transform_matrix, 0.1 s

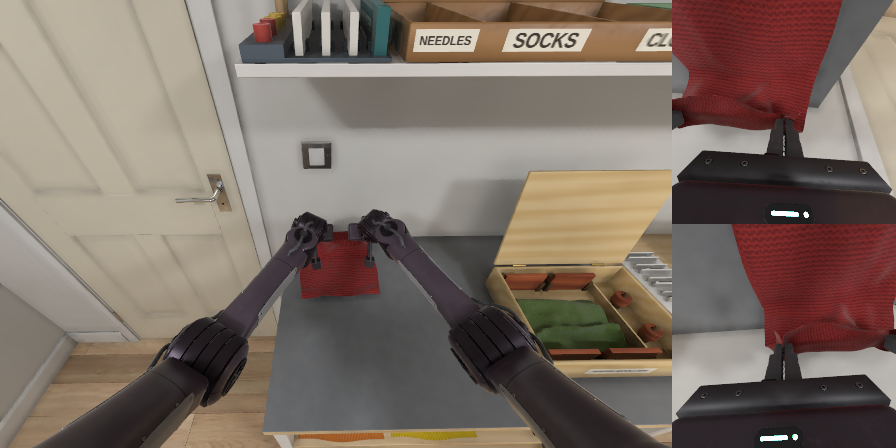R 778 -88 918, 63 3 -78, -5 100 0, 2. L 770 66 918, 63 3 -78, -5 100 0, 2. Base. Head 0 42. Camera 143 0 1548, 74 0 -67, 0 -100 0
right matrix: -0.777 -0.050 0.628 0.778 -0.038 0.999 0.033 -0.088 -0.629 0.002 -0.778 0.918; gripper: 0.002
left matrix: -0.777 -0.050 0.627 0.770 -0.041 0.999 0.029 0.066 -0.628 -0.004 -0.778 0.918; gripper: 0.002
base: 0.000 0.000 0.000
head: -0.001 0.734

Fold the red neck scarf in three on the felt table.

right matrix: -0.798 -0.059 0.599 0.762 -0.044 0.998 0.039 -0.089 -0.600 0.004 -0.800 0.903; gripper: 0.000
left matrix: -0.794 -0.059 0.605 0.754 -0.048 0.998 0.034 0.066 -0.606 -0.002 -0.795 0.903; gripper: 0.000
